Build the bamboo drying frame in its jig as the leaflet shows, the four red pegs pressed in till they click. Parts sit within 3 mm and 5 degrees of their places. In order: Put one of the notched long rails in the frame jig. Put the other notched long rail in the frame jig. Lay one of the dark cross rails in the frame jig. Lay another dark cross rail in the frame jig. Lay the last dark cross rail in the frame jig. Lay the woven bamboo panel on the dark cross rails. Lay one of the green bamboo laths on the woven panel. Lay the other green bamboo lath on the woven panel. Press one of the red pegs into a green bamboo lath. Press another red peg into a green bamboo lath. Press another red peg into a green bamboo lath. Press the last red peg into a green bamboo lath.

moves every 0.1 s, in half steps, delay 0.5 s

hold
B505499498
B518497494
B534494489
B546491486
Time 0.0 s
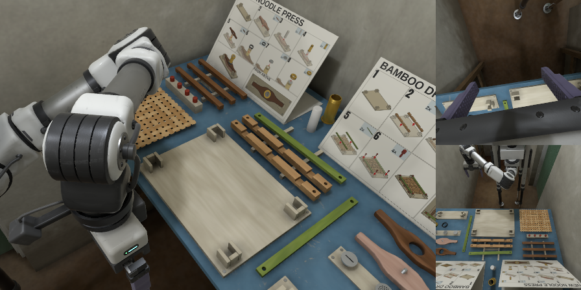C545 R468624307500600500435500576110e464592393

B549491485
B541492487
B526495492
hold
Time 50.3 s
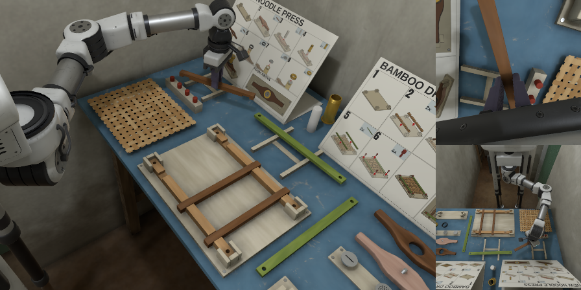C545 R504668480499600501458501409017e419619450

R484500414500460500500
R485500412498462499500
R485502412497462501500
R484502414499462502500
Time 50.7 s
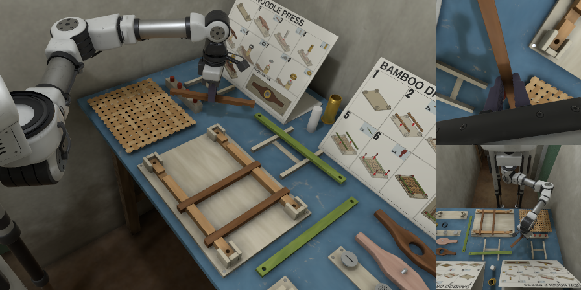C545 R501668460499600501487501401017e412618450

R484502414499460502500e500496500
R484502414500462500500
R485510416498462499500
R487516420498462499500
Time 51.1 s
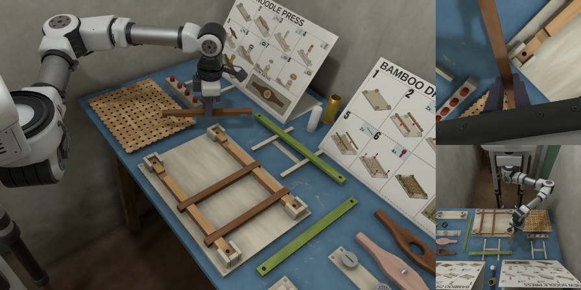C545 R498668443500600501515501401017e408616450

R488526433498466499500
R490530446500474500500
R493528467499484502500
R497520482499492502500
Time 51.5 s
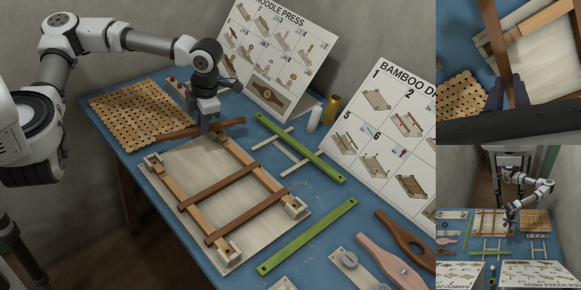C545 R495669425499600501541501409017e408615450

R500510493500496500500
hold
hold
hold
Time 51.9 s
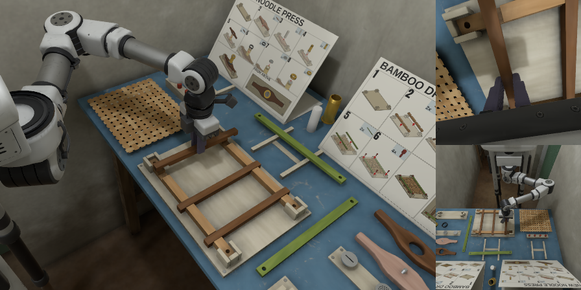C545 R493674413499600501559501420017e410614450

R499500502
R499504502
R499508502
R499510502
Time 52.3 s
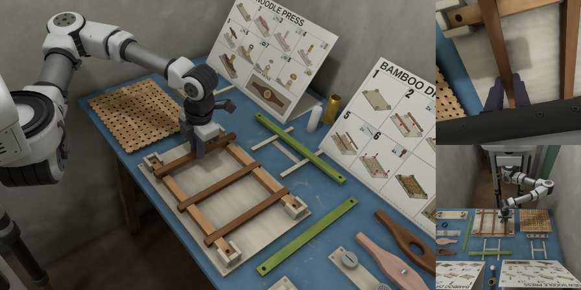C545 R493676411499600501562501421017e411614450

R499510502
R500510500
R500510500
R500510500
R500510500
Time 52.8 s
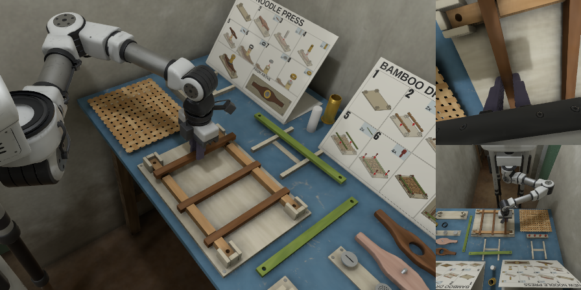C545 R492677411499600501561501421017e411615450

R500510500
R500510500
R500508500
R500506500
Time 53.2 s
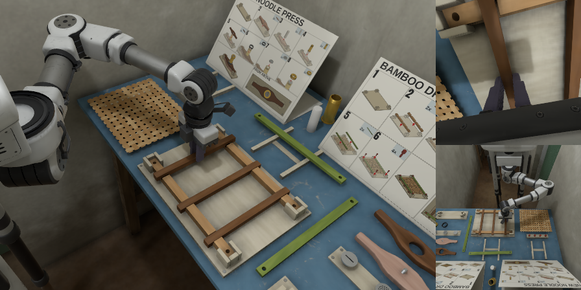C545 R492679412499600501561501421017e411616450

R500504500
R500502500500500500500
hold
hold
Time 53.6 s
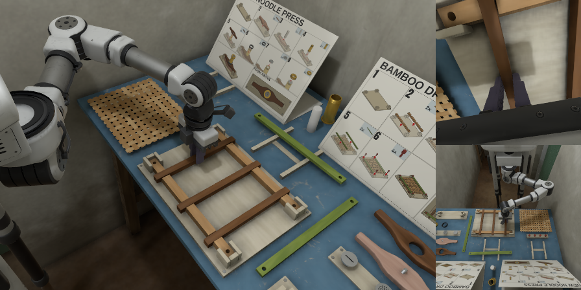C545 R492681412499600501561501421017e411617450

R500502500500500500517
hold
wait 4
R500494500500500500492
R500484500
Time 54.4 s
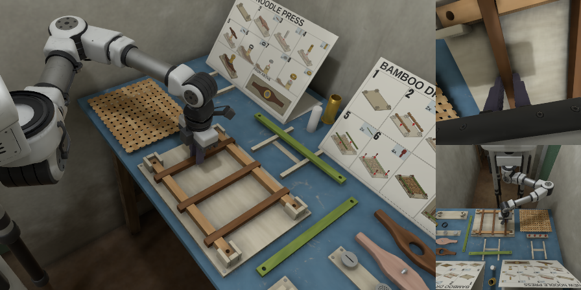C545 R492681411499600501561501421017e411617450

R500468500500500500486
R500454500
R500450500
R500460500
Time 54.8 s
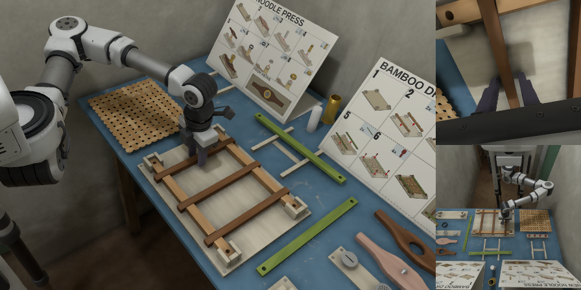C545 R492682411499600501561501421034e411617450

R500476500
R500490500
hold
hold
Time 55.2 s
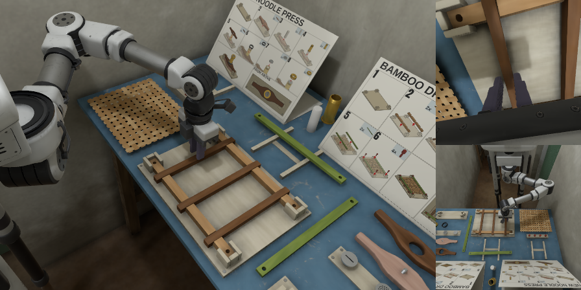C545 R492674411499600501561501421020e411614450

B499500500
B493499500
B482497500
B469494500
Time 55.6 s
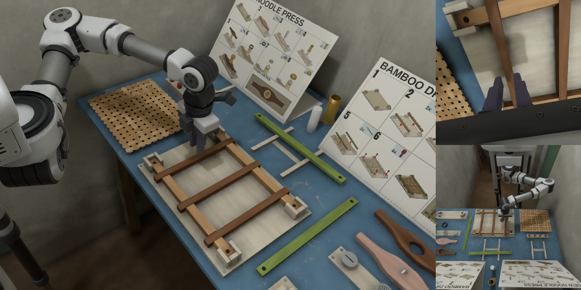C545 R492670411499600500561501421020e410611449

B457491500
B447489500
R500498500 B439488500
B434488499
B433487499
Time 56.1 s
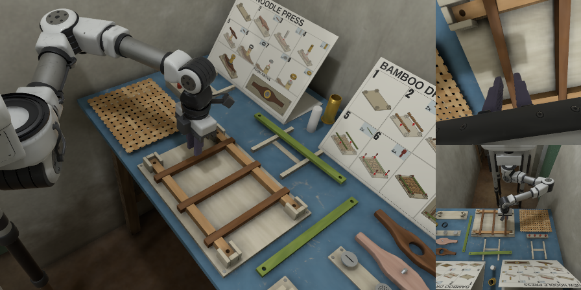C545 R490670408499600500561501421020e408611447

B434487500
B437488500
B443489500
B453491500
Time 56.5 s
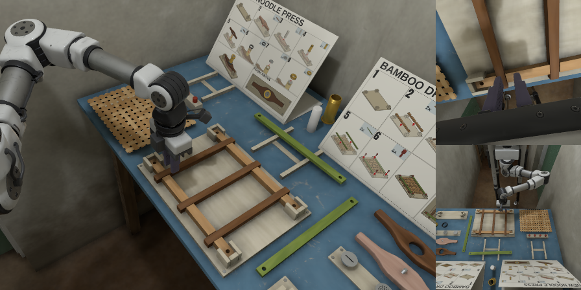C545 R475670392499600500561501421020e395611432

B464493500
B476496500
hold
hold
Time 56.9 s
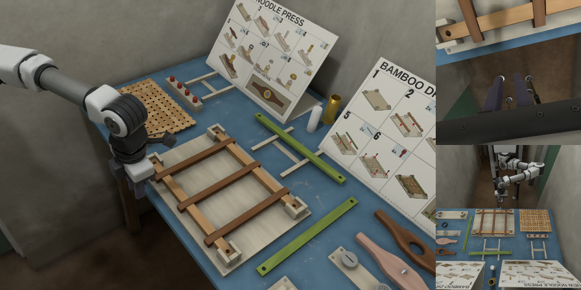C545 R457670371499600501561501421020e377611411

hold
hold
hold
hold
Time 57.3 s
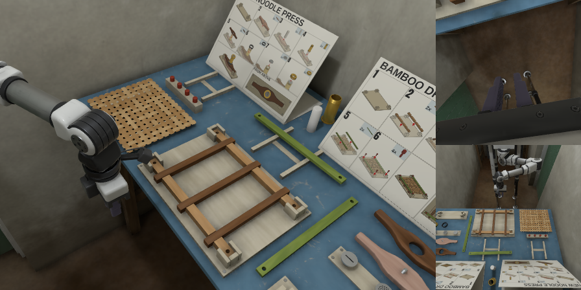C545 R448670361499600501561501421020e366611399

hold
hold
hold
hold
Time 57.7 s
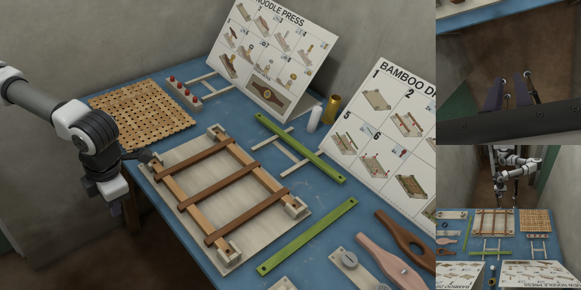C545 R448670361499600500561501421020e366611399

R499504497497500498500
R500508493491500496500e486504500
R500514488483498494500e477504499
R503516485475498491500e468506498
